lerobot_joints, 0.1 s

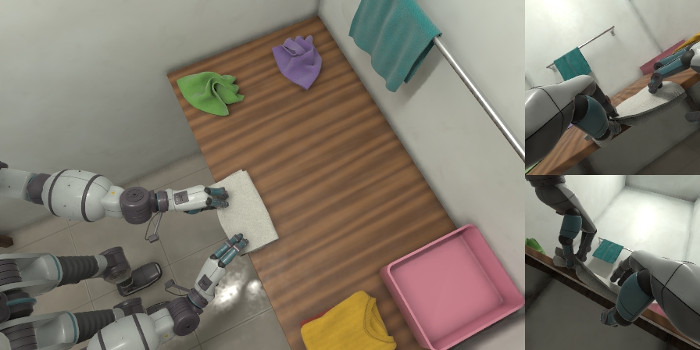R joints -11 0 -2 98 -36 35 34, 496 -82 -11, 83 34 -44, 40 16 90, 71, tips 21 12 153, 30 103 155, 5 104 154. L joints -3 22 -30 116 -52 -27 64, 511 58 25, 63 -13 -76, -75 15 -64, 5, tips 23 -39 154, 30 -64 155, 6 -65 155. Torso joints 535. Base. Camera 499 -269 1148, 14 30 -94, 90 -43 0
{"right_j1.pos": -10.6, "right_j2.pos": 0.5, "right_j3.pos": -2.4, "right_j4.pos": 97.5, "right_j5.pos": -36.0, "right_j6.pos": 34.5, "right_j7.pos": 34.5, "right_grip.pos": 59, "right_thumb_x.pos": 21.5, "right_thumb_y.pos": 12.5, "right_thumb_z.pos": 153.1, "right_index_x.pos": 30.0, "right_index_y.pos": 103.2, "right_index_z.pos": 154.8, "right_middle_x.pos": 5.4, "right_middle_y.pos": 103.6, "right_middle_z.pos": 154.4, "left_j1.pos": -3.1, "left_j2.pos": 22.3, "left_j3.pos": -29.8, "left_j4.pos": 116.1, "left_j5.pos": -51.6, "left_j6.pos": -26.7, "left_j7.pos": 64.3, "left_grip.pos": 4, "left_thumb_x.pos": 22.5, "left_thumb_y.pos": -38.9, "left_thumb_z.pos": 154.2, "left_index_x.pos": 29.9, "left_index_y.pos": -63.7, "left_index_z.pos": 155.2, "left_middle_x.pos": 5.5, "left_middle_y.pos": -64.8, "left_middle_z.pos": 155.3, "t1.pos": 534.7, "forward.pos": 0.0, "left.pos": 0.0, "turn_left.pos": 0.0}

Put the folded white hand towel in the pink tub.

{"right_j1.pos": -10.4, "right_j2.pos": 0.5, "right_j3.pos": -2.4, "right_j4.pos": 97.5, "right_j5.pos": -36.0, "right_j6.pos": 34.3, "right_j7.pos": 34.5, "right_grip.pos": 59, "right_thumb_x.pos": 21.3, "right_thumb_y.pos": 12.6, "right_thumb_z.pos": 153.1, "right_index_x.pos": 30.0, "right_index_y.pos": 103.2, "right_index_z.pos": 154.8, "right_middle_x.pos": 5.4, "right_middle_y.pos": 103.9, "right_middle_z.pos": 154.4, "left_j1.pos": -3.1, "left_j2.pos": 22.2, "left_j3.pos": -29.7, "left_j4.pos": 116.1, "left_j5.pos": -51.6, "left_j6.pos": -26.7, "left_j7.pos": 64.3, "left_grip.pos": 0, "left_thumb_x.pos": 25.6, "left_thumb_y.pos": -75.9, "left_thumb_z.pos": 140.1, "left_index_x.pos": 28.3, "left_index_y.pos": -40.5, "left_index_z.pos": 144.6, "left_middle_x.pos": 6.8, "left_middle_y.pos": -51.5, "left_middle_z.pos": 148.3, "t1.pos": 534.7, "forward.pos": 0.1, "left.pos": 0.0, "turn_left.pos": 0.0}
